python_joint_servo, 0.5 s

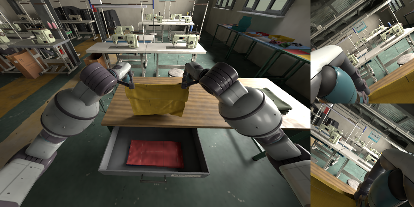R joints 58 42 -31 134 17 -85 47, 682 -170 1149, 48 2 -88, 88 4 48, 0, tips 19 47 153, 30 59 154, 4 60 154. L joints 57 38 -30 134 16 -86 43, 684 145 1149, 48 -4 -87, -87 7 -48, 0, tips 20 -48 153, 30 -60 154, 4 -58 153. Torso joints 501. Base. Head 0 45. Camera 183 0 1472, 71 0 -71, 0 -100 0
right.servo_j([1.005, 0.739, -0.538, 2.344, 0.303, -1.487, 0.815])
right.gripper.move(0.000)
right.move_thumb(0.019, 0.047, 0.153)
right.move_index(0.030, 0.059, 0.154)
right.move_middle(0.004, 0.060, 0.154)
left.servo_j([0.994, 0.660, -0.527, 2.334, 0.272, -1.497, 0.754])
left.gripper.move(0.000)
left.move_thumb(0.020, -0.048, 0.153)
left.move_index(0.030, -0.060, 0.154)
left.move_middle(0.004, -0.058, 0.153)
torso.move(0.501)
base.move(0.000, 0.000, 0.000)
head.move(0.000, 0.786)

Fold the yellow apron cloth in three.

right.servo_j([1.019, 0.736, -0.535, 2.368, 0.296, -1.517, 0.822])
right.move_thumb(0.026, 0.086, 0.135)
right.move_index(0.028, 0.036, 0.142)
right.move_middle(0.007, 0.049, 0.148)
left.servo_j([1.007, 0.666, -0.521, 2.353, 0.280, -1.506, 0.756])
left.move_thumb(0.026, -0.086, 0.135)
left.move_index(0.028, -0.036, 0.142)
left.move_middle(0.007, -0.049, 0.147)
